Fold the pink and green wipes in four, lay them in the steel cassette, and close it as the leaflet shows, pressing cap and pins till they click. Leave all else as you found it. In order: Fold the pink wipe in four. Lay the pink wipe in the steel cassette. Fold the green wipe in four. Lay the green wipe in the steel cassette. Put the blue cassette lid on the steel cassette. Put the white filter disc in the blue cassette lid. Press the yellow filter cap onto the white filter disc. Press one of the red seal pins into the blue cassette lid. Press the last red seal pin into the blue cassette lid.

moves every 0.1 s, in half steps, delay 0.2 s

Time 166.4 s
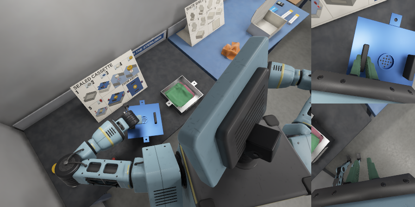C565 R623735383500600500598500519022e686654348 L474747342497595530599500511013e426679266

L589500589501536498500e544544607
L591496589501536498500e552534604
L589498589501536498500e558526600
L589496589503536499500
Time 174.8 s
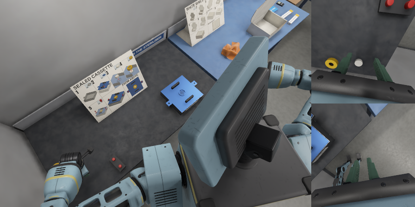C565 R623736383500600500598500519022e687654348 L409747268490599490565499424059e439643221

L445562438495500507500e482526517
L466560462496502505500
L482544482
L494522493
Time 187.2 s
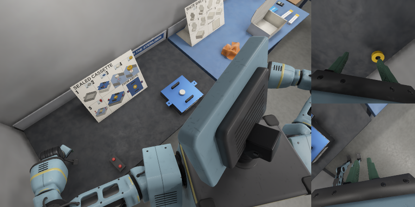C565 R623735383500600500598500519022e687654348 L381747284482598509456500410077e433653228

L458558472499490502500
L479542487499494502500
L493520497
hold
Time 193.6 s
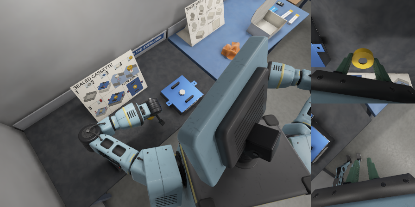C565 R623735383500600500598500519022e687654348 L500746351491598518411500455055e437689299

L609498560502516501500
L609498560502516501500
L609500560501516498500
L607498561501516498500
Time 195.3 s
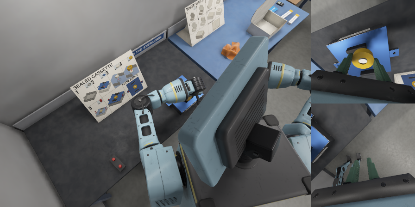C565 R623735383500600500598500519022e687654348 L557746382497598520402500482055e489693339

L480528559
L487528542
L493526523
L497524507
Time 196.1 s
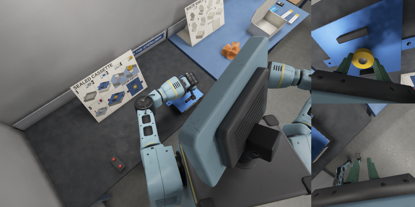C565 R623735383500600500598500519022e687654348 L552756396497598520402500482055e493696339

L500516500
hold
hold
hold
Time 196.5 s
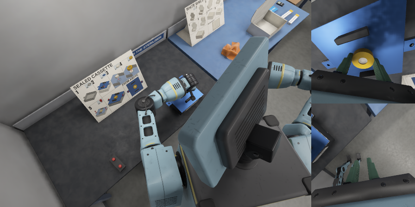C565 R623735382500600500598500519022e686654348 L552758396497598521402500482055e493697338

hold
L499510497500500500517
L499502497
L497476497
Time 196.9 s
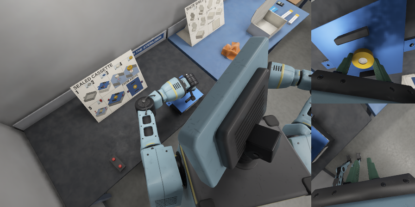C565 R623736382500600500598500519022e686655348 L552758396496598521402500482055e493697338

L490444492500498500500
L462444467498492499500e444474494
L431456441497488497500e411482479
L410476424495486496500
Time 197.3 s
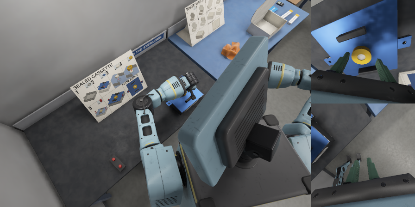C565 R623735383500600500598500519022e687654348 L550752394496598520402500481072e491695339

L404490417494484498500
L403502415494484498500
L403502415496486498500
L401500414494486498500
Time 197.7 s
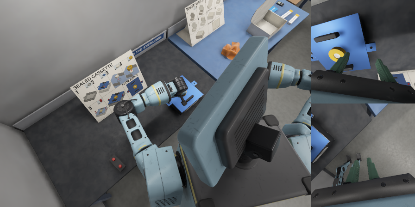C565 R623735383500600500598500519022e686654348 L531747378496598518404502471072e470693331

L401500414494486498500
L401500414494484498500
L401502414494484498500
L403500415494486498500
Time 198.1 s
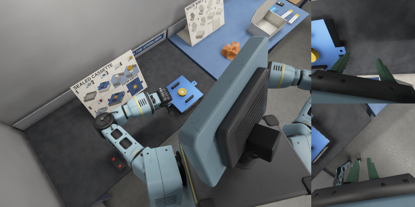C565 R623735383500600500598500519022e687654348 L510747360496599515408502461072e449693315

L403500415494486498500
L403500415496484498500
L403500415496484498500
L405498415494486498500
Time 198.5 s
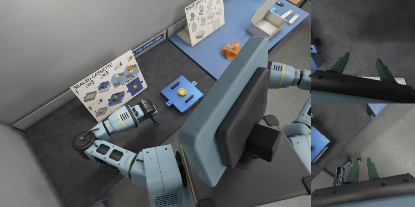C565 R623735383500600500598500519022e687654348 L489746342496599512413503451072e433687291

L404498417494486498500
L404500417496486498500
L405500415496486498500
L405498415494486498500
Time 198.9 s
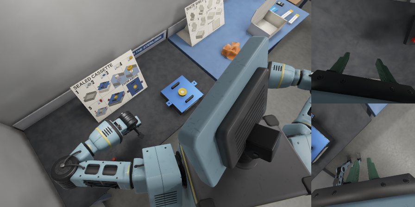C565 R623735383500600500598500519022e687654348 L468746324496600509419502441072e425674264

L404498417494484498500e525434398
L403500416496484498500
L403500416497486497500
L405498415496486498500
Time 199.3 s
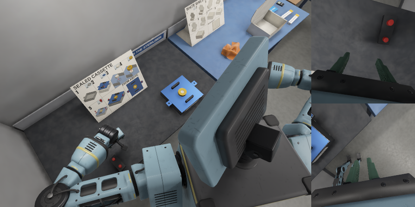C565 R623736383500600500598500519022e687654348 L448746306497600506426502433072e428658240

L405498415496486498500e534460449
L405500415494486498500e529472456
L404500417496484498500e525480465
L406498418496486498500e520488472
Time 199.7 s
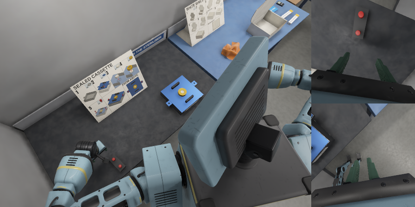C565 R623735383500600500598500519022e687654348 L427745288498600503433501425072e436647225

L413498423496488498500
L430498439496490498500
L450500458498492499500
L474500479
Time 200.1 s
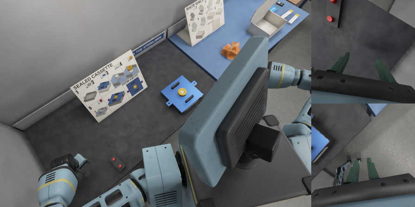C565 R623735383500600500598500519022e687654348 L408745271500600501441500419072e440644218

hold
hold
L500500500
hold
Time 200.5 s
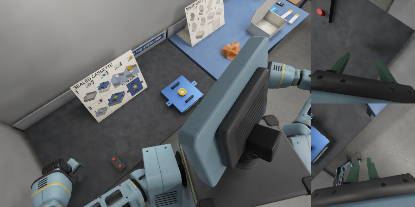C565 R623735383500600500598500519022e686654348 L403745267500600500443500418072e440644218

B501497500
B502492500
B502486500
B503480500
B504474500
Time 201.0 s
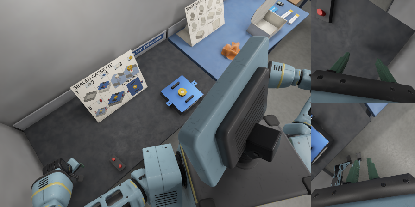C565 R624735383500600500598500519022e688654349 L404745267500600500443500418072e442644218

B505471500
B506468499
B507466499
B507464500
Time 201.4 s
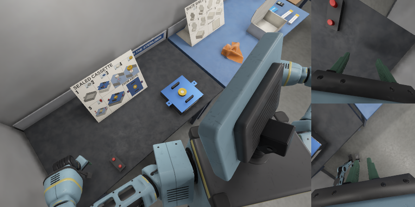C565 R634735387500600500598500519022e698654352 L414745271500600500443500418072e451644222

B506464500
B506465500
B506467500
B506469500
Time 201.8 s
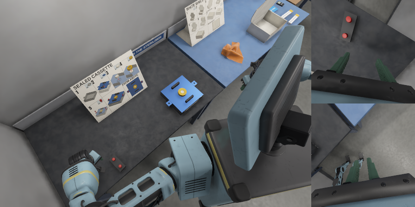C565 R649736393500600500598500519022e712654357 L428745277500600500443500418072e466644228

B505473499
B504478499
B503483500
B502489500
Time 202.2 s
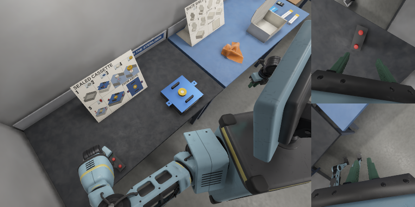C565 R662736397500600500598500519022e725654362 L441745282500600500443500418072e478644233

B501495500
hold
hold
hold
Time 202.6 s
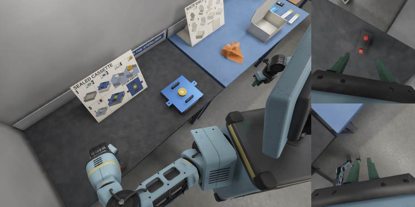C565 R667736399500600500598500519022e730654364 L446745284500600500443500418072e483644235

hold
hold
L504522502500500500465
L503542503
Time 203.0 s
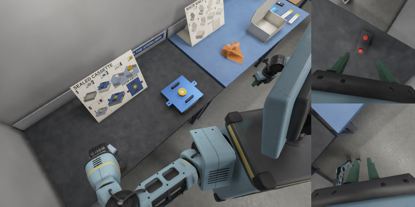C565 R666735399500600500598500519022e730654364 L446745284500600500443500418072e483644235

L503548503
L503542503
L504524502
L502508501
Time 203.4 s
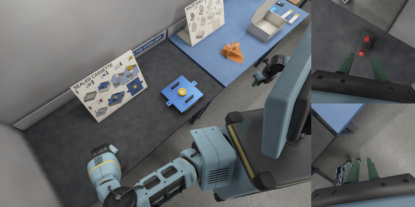C565 R666735399500600500598500519022e730654364 L446752284500600500443500418042e481647237

hold
hold
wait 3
L498498499
hold
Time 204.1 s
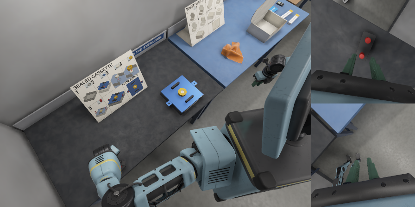C565 R666735399500600500598500519022e730654364 L447755285500600500443500418037e480648239

hold
hold
L492526508
L488550514
L491558511498500499500
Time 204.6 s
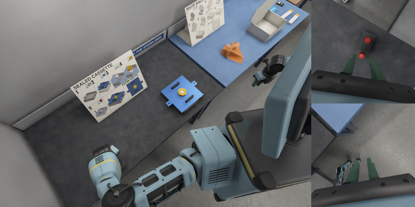C565 R666735399500600500598500519022e730654364 L447755284500600500443500418037e480648239

L496550505
L497530501
hold
hold
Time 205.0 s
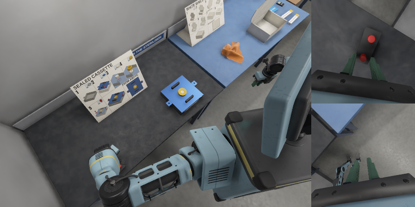C565 R666735399500600500598500519022e730654364 L445766287501600500443500418037e475654246

hold
L500500500500500500463
hold
hold
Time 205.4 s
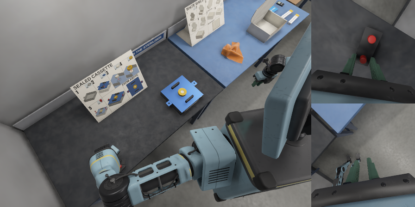C565 R666735399500600500598500519022e730654364 L445767287500600500443500418037e475655246

hold
hold
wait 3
L502480501
L504458502
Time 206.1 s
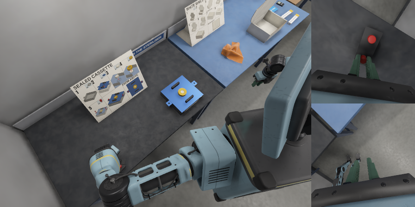C565 R666735399500600500598500519022e730654364 L445767287500600500443500418016e475655246

L508442508
L518434518
L539430538e517480475
L559436557e512484486
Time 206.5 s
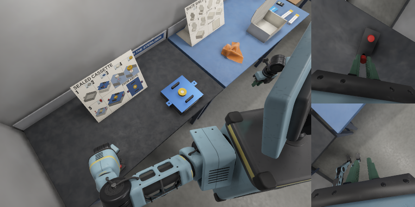C565 R666735399500600500598500519022e730654364 L445759287500600500443500418016e477651243

L574462572500500500500e497496507
L586488581500500500500
L588498586
L589502584
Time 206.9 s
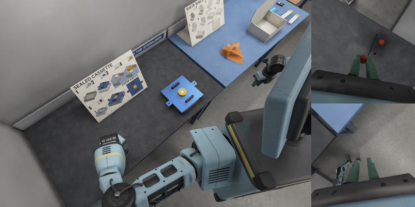C565 R667736399500600500598500519022e730655364 L457747298500600499443499418016e479647240

L590502587
L590500587
L589500584
L589500584502500501500
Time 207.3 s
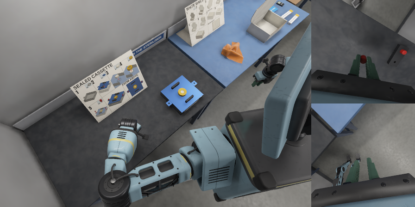C565 R666735399500600500598500519022e730654364 L476747317500600500443500418016e473653251

L590500587
L590500587
L589500584
L589500584e508562612
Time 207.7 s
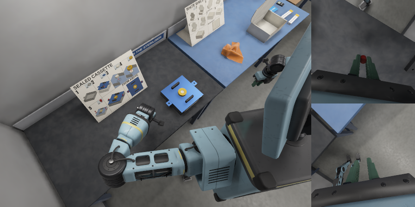C565 R666735399500600500598500519022e730654364 L496747335500600500443500418016e468666268

L590500587502500501500e519554621
L589500584e529548618
L586500581e538544613
L581500577e543536604
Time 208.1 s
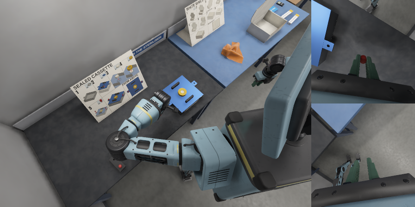C565 R666735399500600500598500519022e730654364 L515747353500600500443500418016e470680292

L565500562
L545500542
L524502521
hold
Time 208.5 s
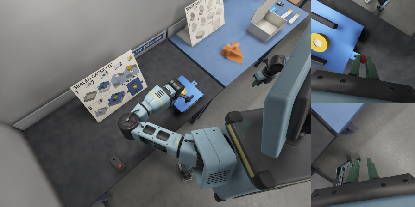C565 R666735399500600500598500519022e730654364 L533747370500600500443500418016e480688316

hold
L498500499
L497502503
L485512511
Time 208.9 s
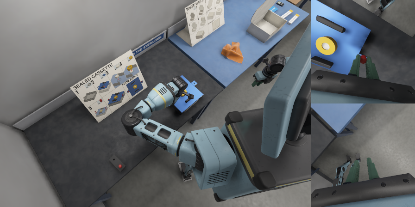C565 R666735399500600500598500519022e730654364 L535747372500600500443500418016e481688317

L471524518
L468530519
L475528518
L487524510
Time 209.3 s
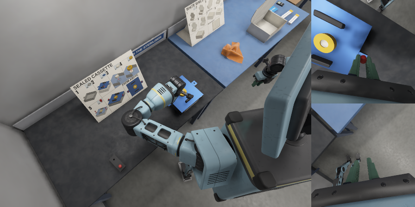C565 R666735399500600500598500519022e730655364 L532750374500600500443500418016e481689317

L497520503
L500518500
L500516500
L500516500
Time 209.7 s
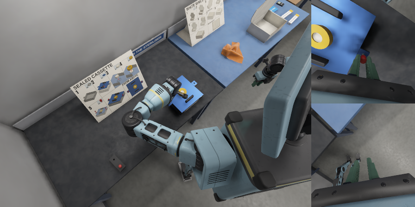C565 R666735399500600500598500519022e730655364 L528756376500600500443500418016e481691317

L498518499
L498522499
L498522499
L498520499499500502500
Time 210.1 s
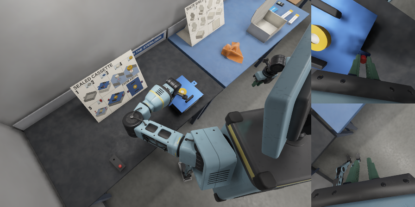C565 R667735399500600500598500519022e730654364 L529758376500600501443501418016e481692317

hold
hold
hold
L499508497500500500522
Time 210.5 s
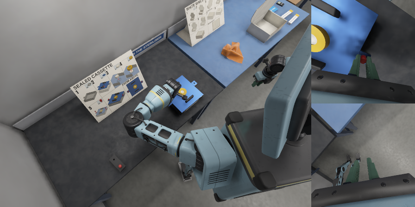C565 R667736399500600500598500519022e730655364 L529759376500600500443500418016e482692317

L499500497
L499474497
L493448491
L473440461
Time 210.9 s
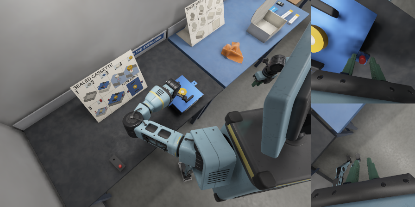C565 R666736399500600500598500519022e730655364 L528759376500600500443500418038e481692316

L450448432
L434470408
L429492399498500499500
L429500395
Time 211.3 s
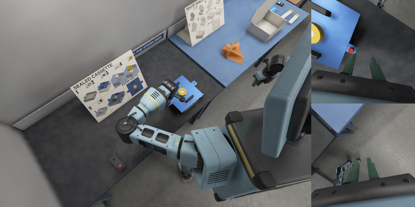C565 R666735399500600500598500519022e730654364 L521747366500600501443501418038e475686308

L429500395
L427500394
L428502397498500499500
L428500397
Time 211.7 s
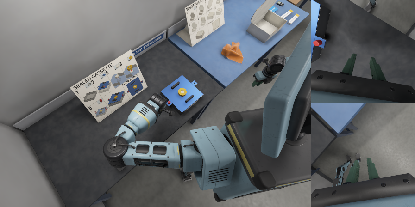C565 R666735399500600500598500519022e730655364 L505747343500600501443500418038e468675282

L428500397e524426395
L427500394e533430403
L429500395e539434410
L427500394e544438425
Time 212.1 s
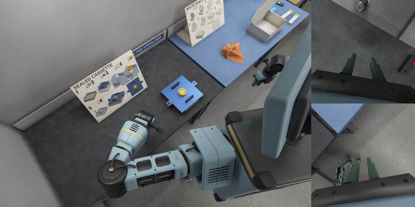C565 R666735399500600500598500519022e730654364 L490747321500600500443500418038e471659258

L428500397498498499500e545446434
L428500397e544454445
L428502397500500500500e541464452
L431516400e530478465
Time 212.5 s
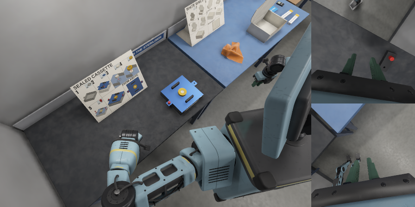C565 R666736399500600500598500519022e730654364 L474747299500600500444500417038e480645241

L437528411e515496478
L452536433
L472536458
L488524482
